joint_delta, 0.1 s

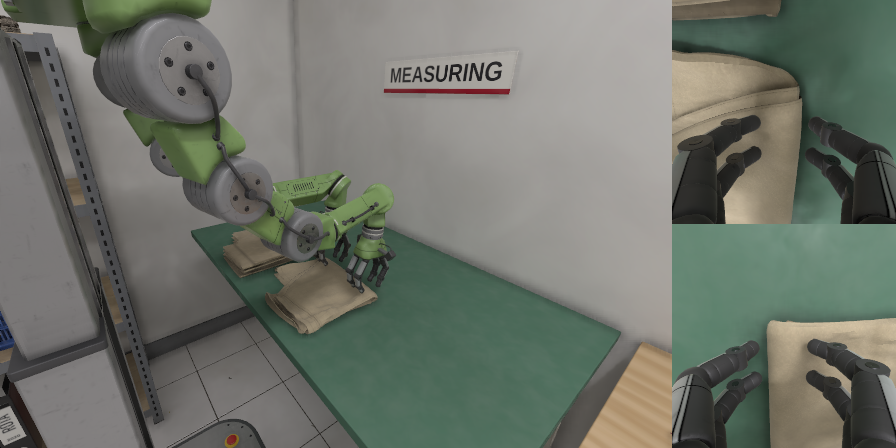R joints -14 22 13 60 139 123 -28, 542 -79 47, -9 0 -100, -100 1 9, 48, tips 18 -32 147, 18 32 146, -18 31 147, -18 -32 146. L joints -10 21 15 57 139 122 -32, 548 108 45, -9 0 -100, 100 -1 -9, 48, tips 18 32 147, 18 -32 146, -18 -32 146, -18 31 146. Torso joints 799. Base. Camera -7 -660 566, 55 74 -39, 80 -60 1

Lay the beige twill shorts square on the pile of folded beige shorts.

R499505489494512479513501t500501500i500500500m500500500r500500500 L500503489495512480511501t500500500i500500500m500500500r500500500 B500500500
